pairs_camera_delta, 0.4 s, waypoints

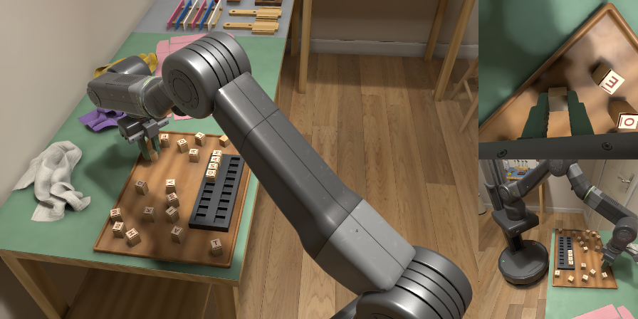R -225 -20 1083, 6 72 69, 75 -48 45, 21. Base. Camera 1552, -5 -72 -69

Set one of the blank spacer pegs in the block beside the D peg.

position x=+16 y=-23 z=-42 rotation rx=+0.4 ry=+4.5 rz=+4.3 grip=-21
